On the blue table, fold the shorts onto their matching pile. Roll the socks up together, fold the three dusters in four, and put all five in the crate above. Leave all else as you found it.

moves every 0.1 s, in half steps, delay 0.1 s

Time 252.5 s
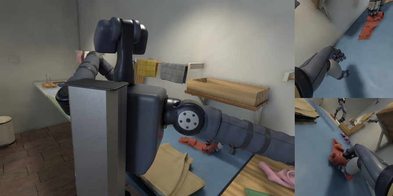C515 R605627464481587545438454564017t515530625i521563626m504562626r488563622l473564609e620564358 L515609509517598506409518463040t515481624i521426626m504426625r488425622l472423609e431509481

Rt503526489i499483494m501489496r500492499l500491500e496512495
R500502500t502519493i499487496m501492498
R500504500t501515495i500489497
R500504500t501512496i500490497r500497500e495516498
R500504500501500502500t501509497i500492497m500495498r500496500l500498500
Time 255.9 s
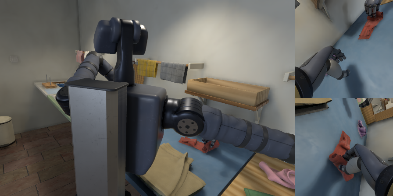C515 R601623467529594517428510568010t516530625i521555626m504553626r487548622l472550609e621566368 L515609509516598506409518463040t515481624i521426626m504426625r488425622l472423609e431509481

R483494511487494473500
R483498511485494474500
R483500511483494475500
R484500513481494475500
R482502514481494475500
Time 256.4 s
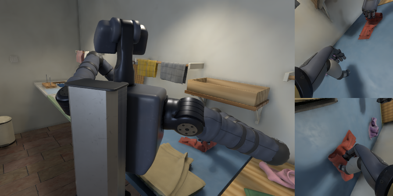C515 R598622469551586506430538560009t516530625i521555626m504553626r487548622l473549609e618577383 L515609509516598506409518463040t515481624i521426626m504426625r488425622l472423609e431509481

R483506511482494477500
R485508511483494479500
R485508511483496481500e485510552
R486510508486498482500e485506547
R490510506489498485500
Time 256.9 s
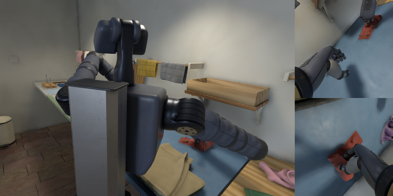C515 R594623472566575496436559550009t516530625i521555626m504553626r487548622l473549609e614581395 L515608509516598506409518463040t515481624i521426626m504426625r488425622l472423609e431509481

R492510506491500489500
R494506502492500492500
R496504502495500493500
hold
hold
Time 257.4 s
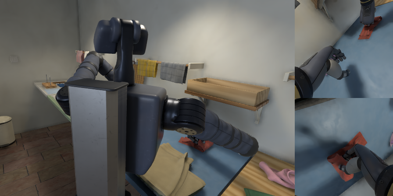C515 R593625473574567490443569544009t516530625i521555626m504553626r487548622l473549609e611583402 L515609509516598506409518463040t515481624i521426626m504426625r488425622l472423609e431509481

R500500500
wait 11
R501498497t499504499i500499499m500500499r500501500l499501500
R503496497t499498499i500507500m500508500r500508501l498509501
R503496497t499490500i500515501m500514500r499519501l498523501
R504496498t499487500i500519500m500518500r500527500l500524500
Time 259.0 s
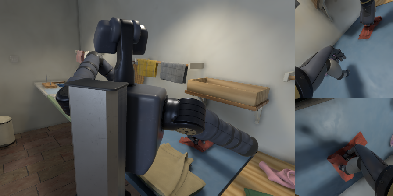C515 R593625473574567490443569544011t516530625i521556625m504555626r487550622l472551610e611583402 L515609509517598506409518463040t515481624i521426626m504426625r488425622l472423609e431509481

R504496498t500488499i500516499m500513499l501520499
R503494497t500494499i500509499m500511499r501511499
R503494497r501505499l501506499
R503496497m500504500
R503496497
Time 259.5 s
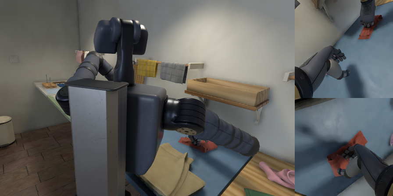C515 R594623472574567490443569545045t515516624i521577625m504576625r487577622l472578609e612582401 L515609509517598506409518463040t515481624i521426626m504426625r488425622l472423609e431509481

R503496497
R504496498
R504496498
R503494497
R503494497
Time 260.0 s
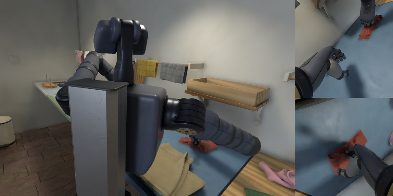C515 R595622471574567490443569544046t515516624i521577625m504577625r488578621l472579609e612581400 L515609509517598506409518463040t515481624i521426626m504426625r488425622l472423609e431509481

hold
hold
hold
hold
hold
R496496500503498503500t500492500i500509500m500509500r500508500l500509500
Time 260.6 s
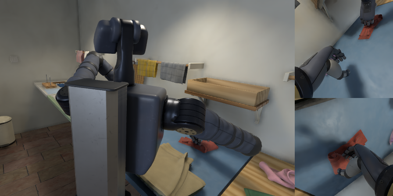C515 R595622471574567490443569544046t515516624i521577625m504577625r488578621l472579609e613581400 L515609509517598506409518463040t515481624i521426626m504426625r488425622l472423609e431509481

R494492500507498506500t500488500i500512500m500512500r500512500l501510500
R492488501510498509500i500511500m500511500
R491486499514498512500
R493486499518500516500l500502499
R497488497520500522500
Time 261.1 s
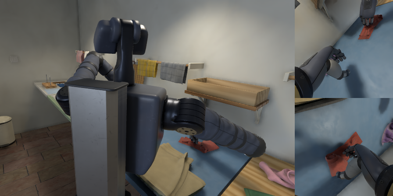C515 R593619472567574499436558551070t515505624i521589625m504589625r488590621l473590609e615579394 L515609509517598506409518463040t515481624i521426626m504426625r488425622l472423609e431509481

R500490496520500522500
R501490493520502522500l500499501
R503492492523502523500
R506494493523500523500l500499501
R508496492521500524500l500501500
